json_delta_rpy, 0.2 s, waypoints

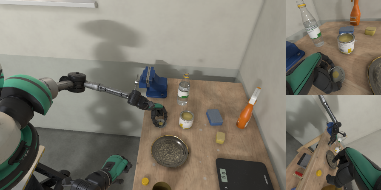R 449 23 154, 36 21 -91, 8 96 25, 26, tips 15 18 124, 15 75 126, 7 44 74, -10 40 66, -21 39 59. L 577 406 17, 30 -28 -91, -67 -74 1, 34, tips 16 -13 124, 16 -79 125, 6 -45 62, -10 -42 56, -22 -42 51. Camera 568 -348 888, -9 74 -67, 99 12 0

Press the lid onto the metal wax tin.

{"right": {"position": {"x": -0.3, "y": 0.3, "z": 0.2}, "thumb": {"thumb_x": 0.1, "thumb_y": 0.1, "thumb_z": 0.0}, "index": {"index_x": 0.0, "index_y": -0.2, "index_z": 0.0}, "middle": {"middle_x": 0.0, "middle_y": 0.0, "middle_z": 0.1}, "ring": {"ring_x": -0.1, "ring_y": -0.1, "ring_z": -0.5}, "little": {"little_x": 0.3, "little_y": -0.1, "little_z": -0.6}}, "left": {"position": {"x": 3.0, "y": 0.9, "z": 59.3}, "rotation": {"roll": 0.0, "pitch": -0.3, "yaw": 0.4}, "grip": 0.19, "thumb": {"thumb_x": 0.3, "thumb_y": -8.4, "thumb_z": -0.8}, "index": {"index_x": 0.5, "index_y": 8.4, "index_z": -0.9}, "middle": {"middle_x": 0.0, "middle_y": 0.0, "middle_z": -0.1}, "ring": {"ring_x": 0.1, "ring_y": -1.5, "ring_z": -0.8}, "little": {"little_x": 0.7, "little_y": 0.8, "little_z": 0.6}}}
